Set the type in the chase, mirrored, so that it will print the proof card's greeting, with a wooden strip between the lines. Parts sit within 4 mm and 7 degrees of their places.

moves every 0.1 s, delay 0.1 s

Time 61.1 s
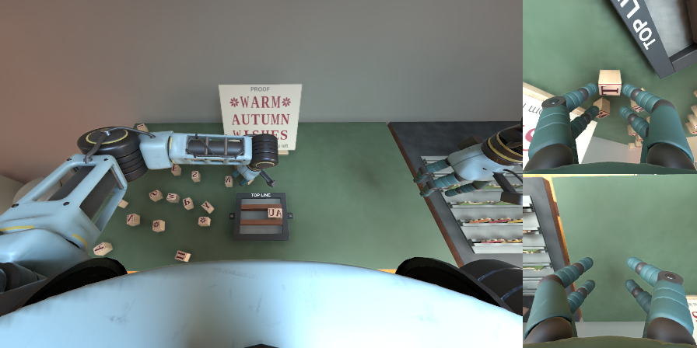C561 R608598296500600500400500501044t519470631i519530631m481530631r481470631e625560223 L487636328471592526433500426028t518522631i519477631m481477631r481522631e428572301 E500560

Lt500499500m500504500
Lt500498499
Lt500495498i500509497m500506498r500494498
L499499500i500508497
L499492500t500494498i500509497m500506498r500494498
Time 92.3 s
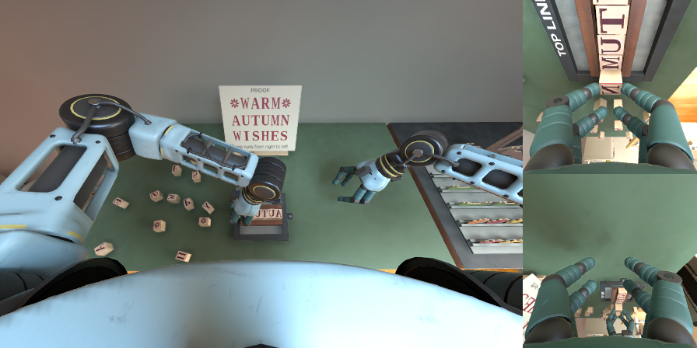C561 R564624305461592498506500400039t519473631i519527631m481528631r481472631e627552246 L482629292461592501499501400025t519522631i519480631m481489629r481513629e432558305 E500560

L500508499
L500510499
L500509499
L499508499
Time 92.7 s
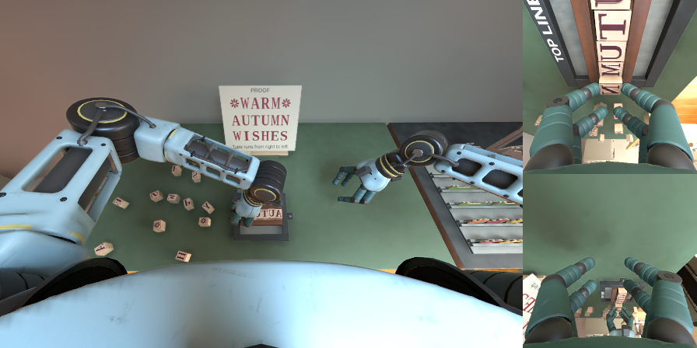C561 R564624305461592498506500400039t519473631i519527631m481528631r481472631e627552246 L483632292460592501499501400025t519522631i519480631m481489629r481513629e433560305 E500560

L499505499e504500500
L499504499
hold
hold
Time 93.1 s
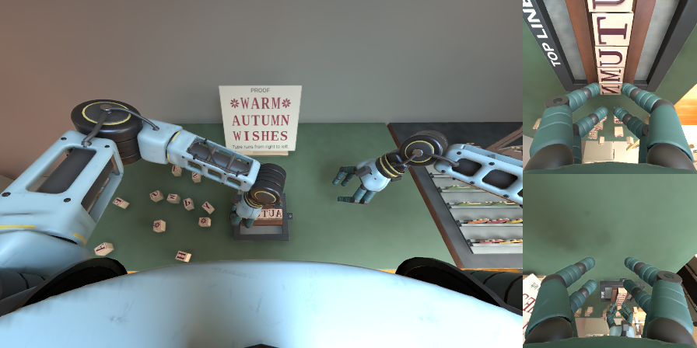C561 R564624305461592498506500400039t519473631i519527631m481528631r481472631e627552246 L483635292460592501499501400025t519522631i519480631m481489629r481513629e433560305 E500560

hold
Lt500496499i500508498
Lt500499500i500503499
Lt500501500i500499500m500499500r500501500
Lt500503500i500497500m500497500r500503500
Li500497500m500496500r500504500
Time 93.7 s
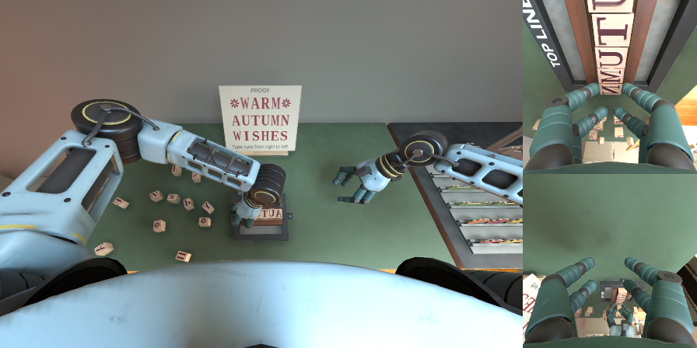C561 R564624305461592498506500400039t519473631i519527631m481528631r481472631e627552246 L483635292461592501499501400028t519523631i519479631m481489629r481513629e433560305 E500560

Lm500497500r500503500
L499499499t500499500
L499495499
L499490499i500499500m500494501r500504501
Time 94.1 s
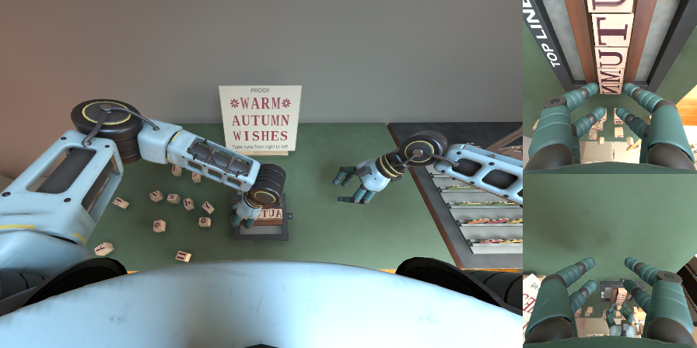C561 R564624305461592498506500400039t519473631i519527631m481528631r481472631e627552246 L483635292461592501499501400031t519524631i519477631m481486629r481517629e433560305 E500560

L499482499m500493502r500505502
L498477499500498501500t500504500i500496500m500488502r500510502
L492478497500490501500
L485483495500479500500m500493501
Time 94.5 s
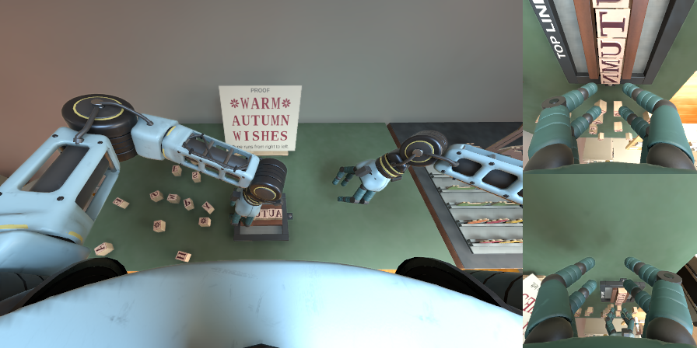C561 R564624305461592498506500400039t519473631i519527631m481528631r481472631e627552246 L483629292461592501501501400034t519525631i519475632m481478630r481523631e432558305 E500560

L475488492500466500500
L469492490500456500500r500502500e457499489
L465496488499449500500
L464498488499445500500m500499500
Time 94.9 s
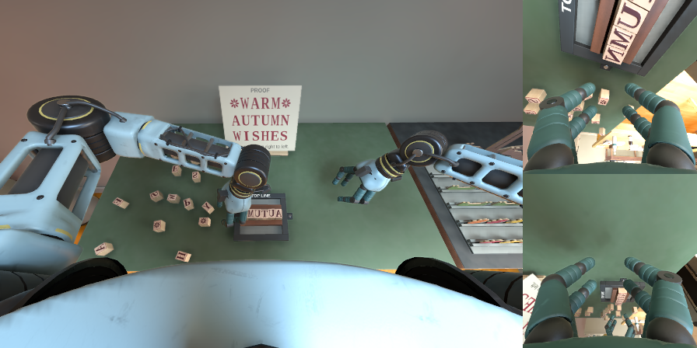C561 R564624305461592498506500400039t519473631i519527631m481528631r481472631e627551246 L475625289464592485540501408038t519527631i519473632m481473631r481527631e422557303 E500560

L464499488499443500500
L464500489500444500500
L466502490500446500500
L469505491500450500500
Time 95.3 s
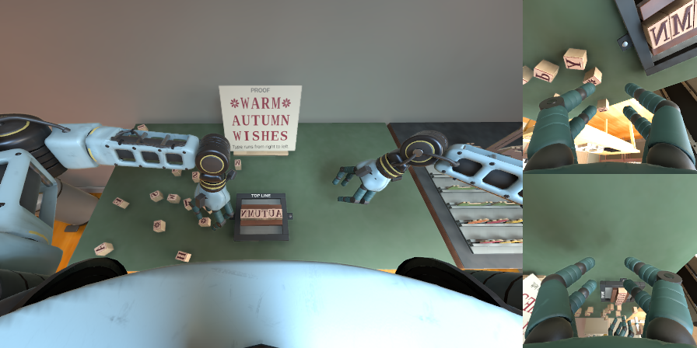C561 R564624305461592498506500400039t519473631i519527631m481528631r481472631e627552245 L463625285482592466588500452039t519527631i519473632m481473631r481528631e402558294 E500560

L474510492499458501500e461498460
L480513494500468501500
L488511496500480501500
hold
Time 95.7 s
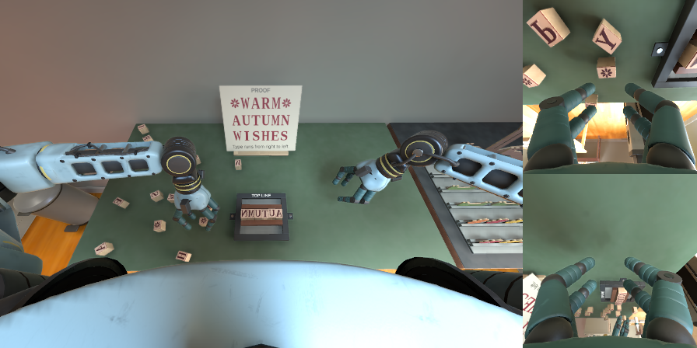C561 R564624305461592498506500400039t519473631i519527631m481528631r481472631e627552246 L455628283499592461600500498039t519527631i519473632m481472631r481528631e387558280 E500560

L498502499500497500500
hold
hold
L500508500
L501516500
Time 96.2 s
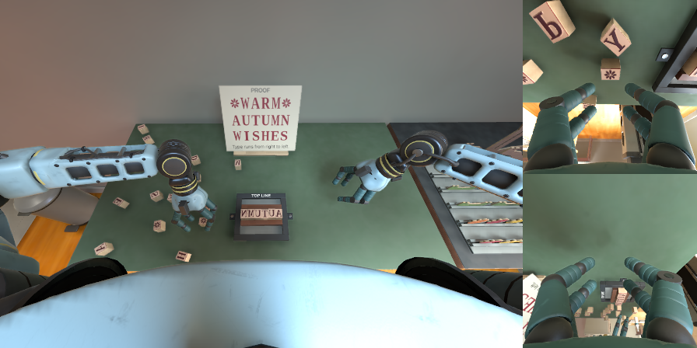C561 R564624305461592498506500400039t519473631i519527631m481528631r481472631e627552246 L455629282501592461600500503039t519527631i519473632m481472631r481528631e385558277 E500560

L501520500
L501518499
L500512499
L499507499t500495500i500506499m500505500r500495500
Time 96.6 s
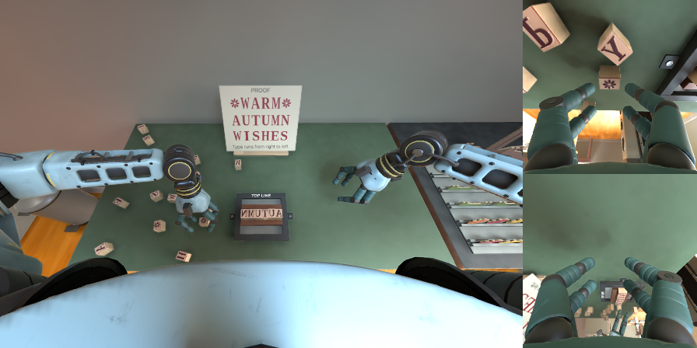C561 R564624305461592498506500400039t519473631i519527631m481528631r481472631e627552246 L455635283501592461600500503039t519527631i519473632m481472631r481528631e387560278 E500560

hold
Li500506500m500505500
L500500499t500495500i500505500m500505500r500496500
Li500504500m500505500r500496500
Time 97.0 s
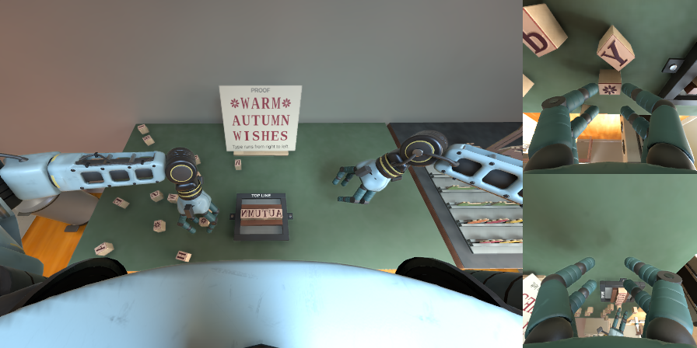C561 R564624305461592498506500400039t519473631i519527631m481528631r481472631e627552246 L455637283501592461600500503029t519523631i519477631m481477631r481523631e387561278 E500560

Lt499500500i500501500m500501500r500499500
Lt500497499i500507498m500504499r500496499
Lt500496498i500510497m500506498r500494498
L500498499t500495498i500509497
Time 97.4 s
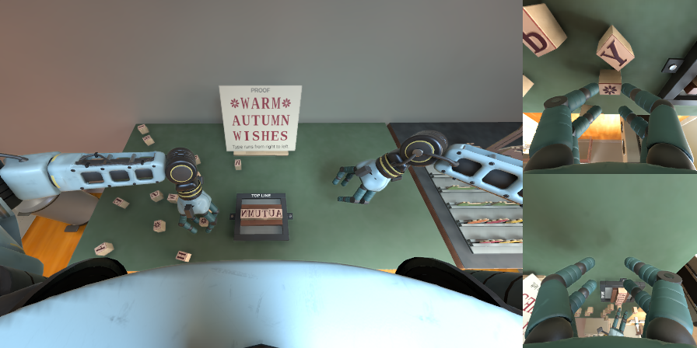C561 R564624305461592498506500400039t519473631i519527631m481528631r481472631e627552246 L455637283501592461600500503027t518522631i519479631m481480631r481521631e387561278 E500560

L500492499t500494498i500509497m500506498r500494498
L499484499t500494499r500497499
L499475499
L501468500500502500500m500501500
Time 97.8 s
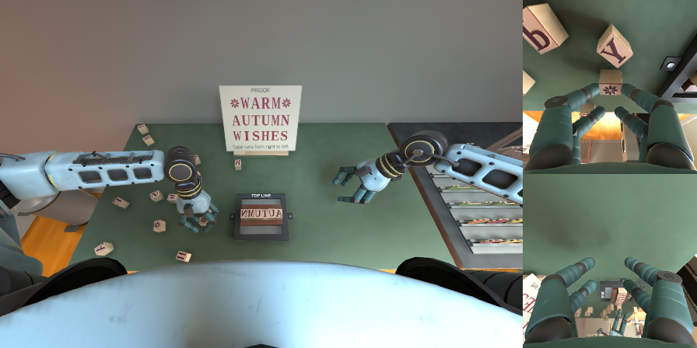C561 R564624305461592498506500400039t519473631i519527631m481528631r481472631e627552246 L455634283501592461600500503025t519521630i519480631m481487629r481514629e386560278 E500560

L512468504500510500500
L525473508500521500500e527492534
L541480513499534500500e551495553
L553486518499544500500e570496560
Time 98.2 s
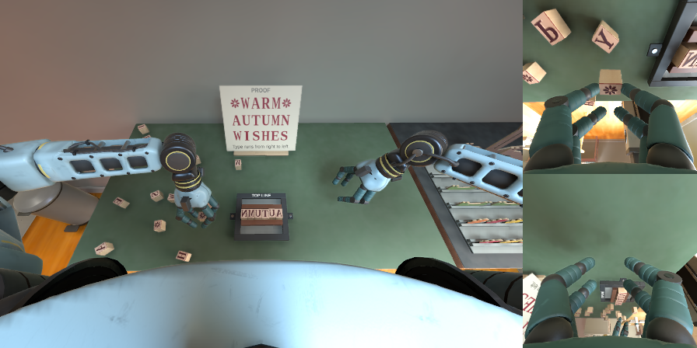C561 R564624305461592498506500400039t519473631i519527631m481528631r481472631e628552246 L458624284497592462600500493025t519521631i519480631m481488629r481514629e389557282 E500560

L562492521500551500500
L566496522501554500500
L568498523501556499500
L568500523500556499500
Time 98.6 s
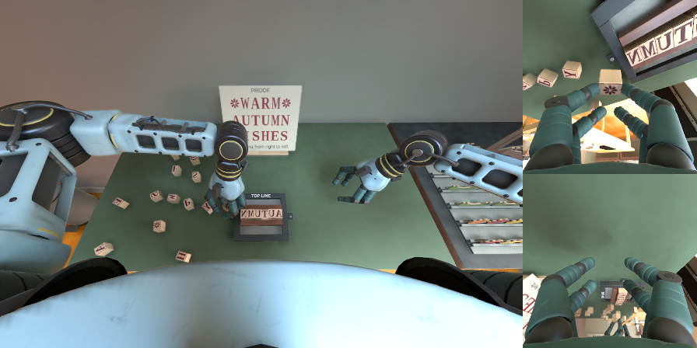C561 R564624305461592498506500400039t519473631i519527631m481528631r481472631e627551245 L477621291476592468581500441025t519521631i519480631m481488629r481514629e415556301 E500560

L566502523500554499500
L562506522501550499500
L552510519501542499500
L540514515501533499500
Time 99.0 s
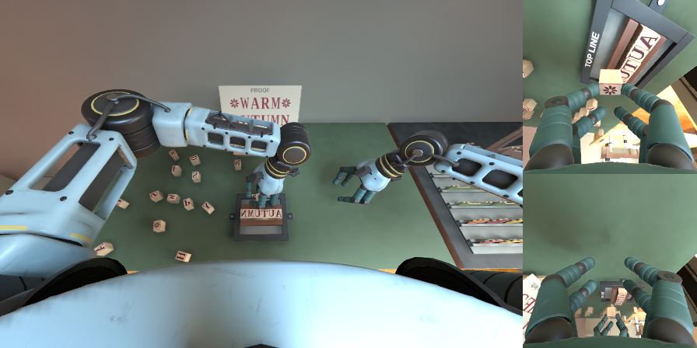C561 R564624305461592498506500400039t519473631i519527631m481528631r481472631e627551246 L499621300462592487530499405025t519521631i519480631m481488629r481514629e445556306 E500560

L524511509501521499500
L511507505
L502503502
hold
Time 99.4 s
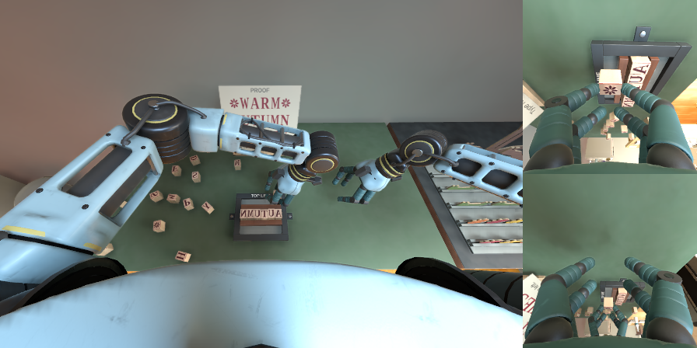C561 R564624305461592498506500400039t519473631i519527631m481528631r481472631e627551246 L510625304460592499501499400025t519521631i519480631m481488629r481514629e457557304 E500560

hold
hold
L499506500
L499513500500499500500e502502499
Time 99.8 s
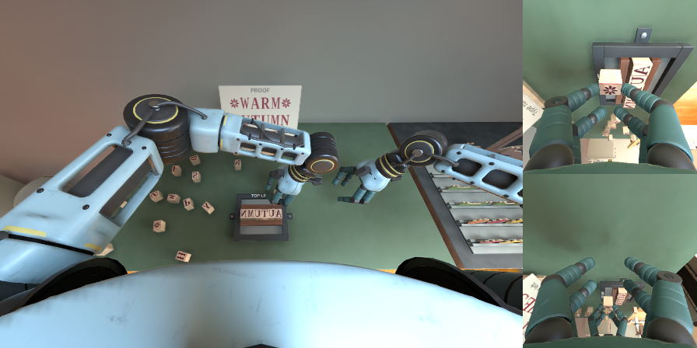C561 R564624305461592498506500400039t519473631i519527631m481528631r481472631e627551246 L510625304461592500500500400025t519521631i519480631m481488629r481514629e457557304 E500560

L499516500e504506498
L499515499e504507498
L499510497e503504499
L499506495e502504499
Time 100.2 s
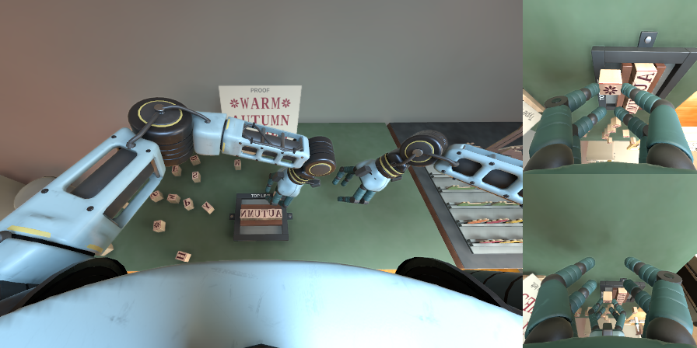C561 R564624305461592498506500400039t519473631i519527631m481528631r481472631e627552246 L510630304460592499501500400025t519521631i519480631m481488629r481514629e458559303 E500560

L500502494e502503499
L500502495e502503499
L500504496e502503499
L499507498e503504499
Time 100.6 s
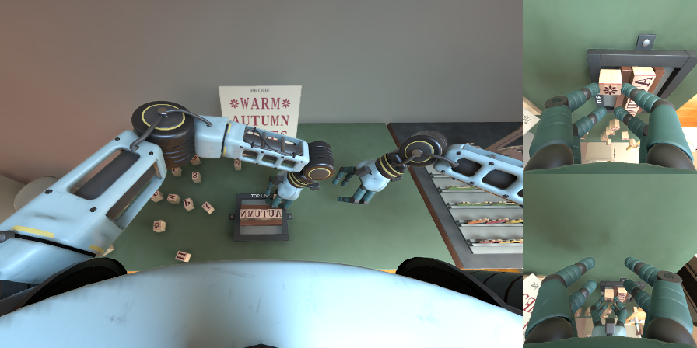C561 R564625305461592498506500400039t519473631i519527631m481528631r481472631e627552246 L510632303460592499501500400025t519521631i519480631m481488629r481514629e458560303 E500560

L500507499e503503499
L501507500
L501505500
hold
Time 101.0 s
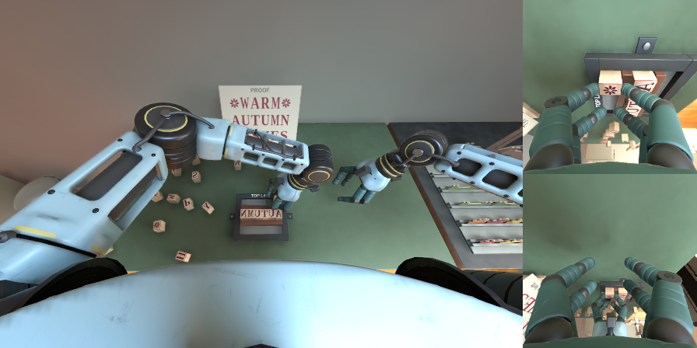C561 R564624305461592498506500400039t519473631i519527631m481528631r481472631e627551246 L510634303460592499501500400025t519521631i519480631m481488629r481514629e459561303 E500560

hold
L499501499
Li499508498
L499500499
hold
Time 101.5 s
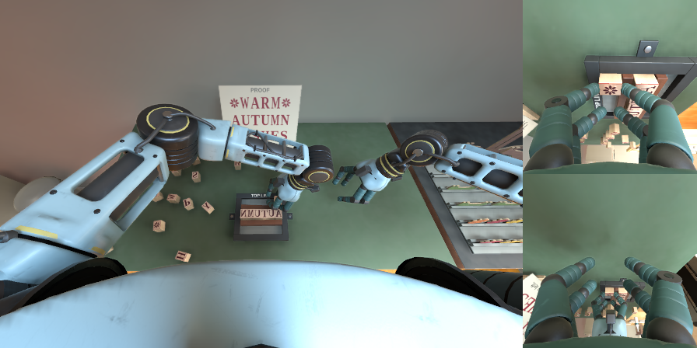C561 R564624305461592498506500400039t519473631i519527631m481528631r481472631e627551246 L511635303461592499501500400025t519521631i519480631m481488629r481514629e459561303 E500560

Li499509498
Lt500497499i499505499
Lt500501500i500501500
Lt500502500i500498500m500498500r500502500
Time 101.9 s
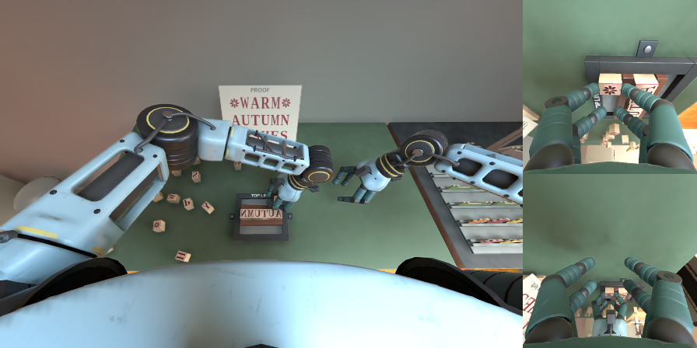C561 R564624305461592498506500400039t519473631i519527631m481528631r481472631e627551246 L511635303461592499501500400026t519521631i519479631m481488629r481514629e459561303 E500560

Lt500503500i500497499m500497500r500503500
hold
Li500499500
L499497499
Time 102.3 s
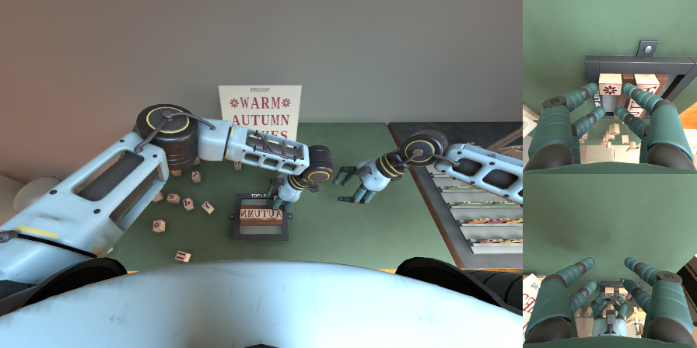C561 R564624305461592498506500400039t519473631i519527631m481528631r481472631e627551246 L511635303461592499501500400030t519524631i519477631m481485629r481516629e459561303 E500560

L499492500t500501500
L499485500t500499500m500495501r500503501
L499478500t500499500m500494502r500505502
L492477503500499500500t500503500i500496500m500489502r500509502
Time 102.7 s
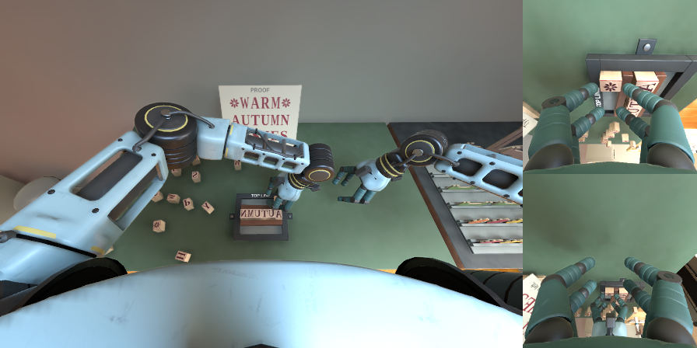C561 R564624305461592498506500400039t519473631i519527631m481528631r481472631e627551246 L511633303461592499501500400032t519524631i519476631m481484629r481517629e459560303 E500560

L479480509500496500500r500508502
L461485517500492500500m500493501r500507501
L445490524500489500500e449490507
L434494529500487500500e441489504
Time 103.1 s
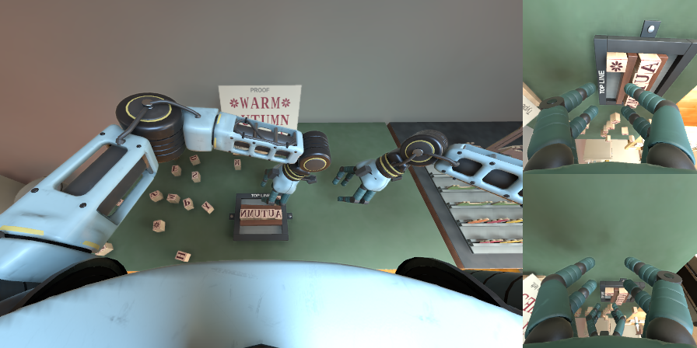C561 R564624305461592498506500400039t519473631i519527631m481528631r481472631e626551246 L505626306461592498504500400038t519527631i519473631m481474631r481525631e452557305 E500560

L427497533500486501500e437489499
L424498534500485501500
L423499534500485501500
L423499535500485501500
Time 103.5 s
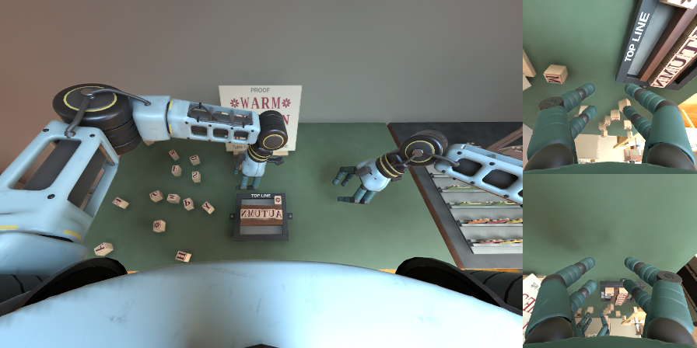C561 R564624305461592498506500400039t519473631i519527631m481528631r481472631e627551245 L482625317462592492520500402038t519527631i519472631m481473631r481527631e431553305 E500560

L423500535500485500500
L422500535500485500500e457494483
L422500535500485501500
L422499535501485501500
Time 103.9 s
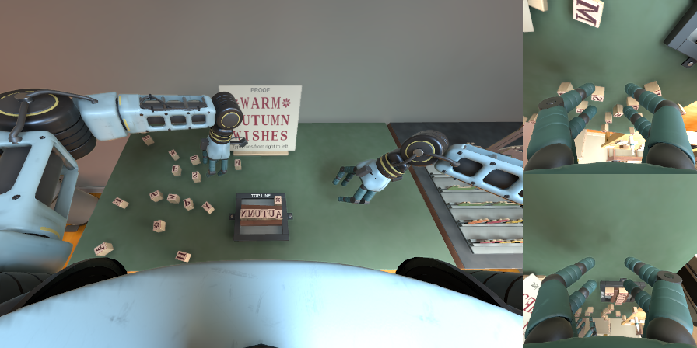C561 R564624305461592498506500400039t519473631i519527631m481528631r481472631e627551245 L457625329464592485537499407039t519527631i519472631m481473631r481527631e413552300 E500560

L423499535501485501500
L424501535501485501500
L428504533501486501500e492503494
L437508529501488501500e501505501
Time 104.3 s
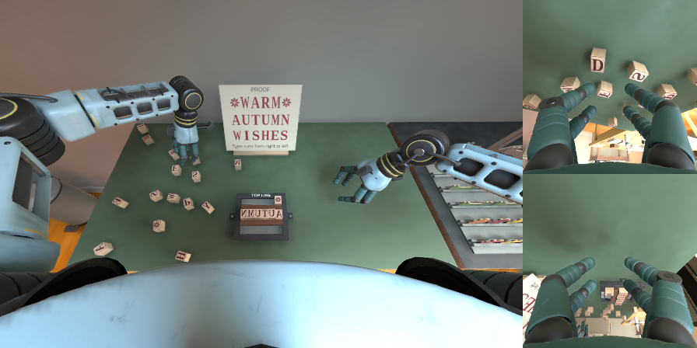C561 R564624305461592498506500400039t519473631i519527631m481528631r481472631e627551245 L431624341467592479554499416039t519527631i519472631m481473631r481527631e404551295 E500560

L449512523501490501500
L464512516501493501500
hold
L492503503
